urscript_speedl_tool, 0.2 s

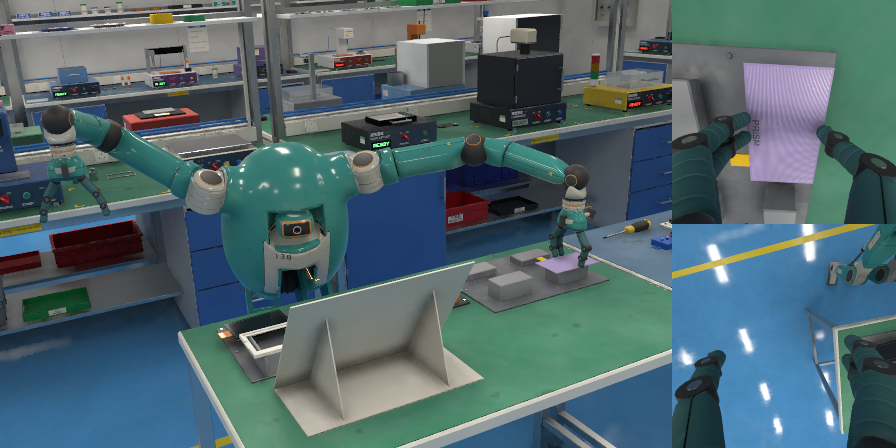R -680 501 1623, 1 100 -1, 96 0 27, 126, tips 0 -75 146, 12 74 147, -12 74 147. L 626 760 1802, 0 100 2, 43 2 -90, 72, tips 0 45 145, 12 -44 147, -12 -45 147. Base. Camera 824, -2 33 94, 100 5 0

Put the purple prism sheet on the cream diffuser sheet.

speedl(in_tool([0.000, 0.000, 0.000, 0.00, 0.00, 0.00]), a=5) # right
rq_move(0) # right
set_thumb([0.000, 0.000, 0.000]) # right
set_index([0.000, 0.000, 0.000]) # right
set_middle([0.000, 0.000, 0.000]) # right
speedl(in_tool([0.000, 0.000, 0.000, 0.00, 0.00, 0.00]), a=5) # left
rq_move(151) # left
set_thumb([0.000, -0.028, 0.000]) # left
set_index([0.000, 0.016, 0.000]) # left
set_middle([0.000, 0.017, 0.000]) # left
set_base([0.000, 0.000, 0.00])
